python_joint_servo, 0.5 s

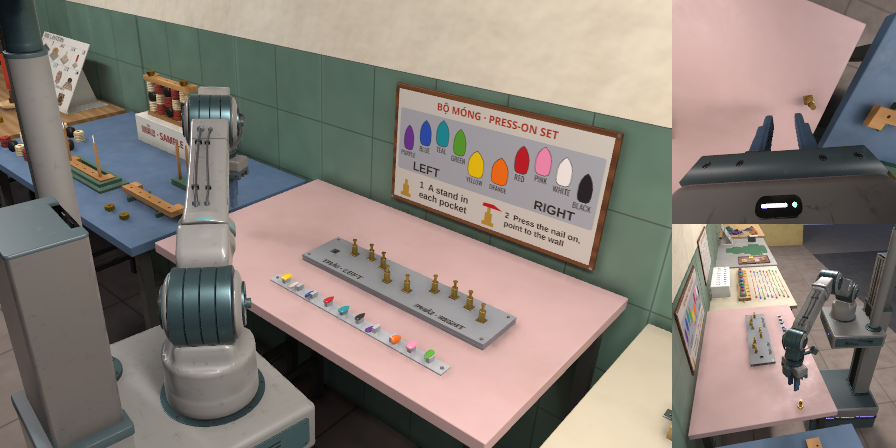R joints -57 57 3 54 -3 69 30, 420 577 910, 0 0 -100, -49 87 0, 30. Torso joints 500. Base. Camera -279 -731 1581, 56 69 -45, 78 -63 1
arm.servo_j([-0.989, 0.999, 0.056, 0.941, -0.052, 1.203, 0.527])
arm.gripper.move(0.030)
torso.move(0.500)
base.move(0.000, 0.000, 0.000)

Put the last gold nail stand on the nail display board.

arm.servo_j([-1.053, 1.132, 0.064, 0.730, -0.062, 1.281, 0.541])
